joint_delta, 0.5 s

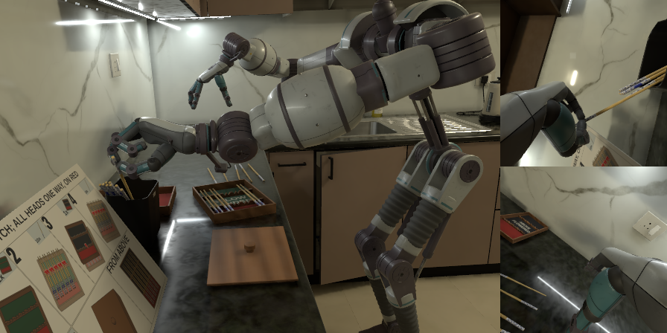R joints 74 65 -40 121 -124 82 -135, 677 -332 1066, 0 0 -100, 100 0 0, 119, tips 21 -14 152, 30 130 154, 6 130 154. L joints 113 65 -110 85 -49 -27 101, 946 523 1065, 83 36 -43, -56 56 -61, 0, tips 24 -50 132, 27 -71 135, 9 -55 81. Torso joints 470. Base. Camera 814 1361 1284, -16 -95 -28, -98 18 -4

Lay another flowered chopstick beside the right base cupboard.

R500500499500499500500500i500500500m500500500 L602525458466612596424501t500499500i501502499m500501500 B500500500
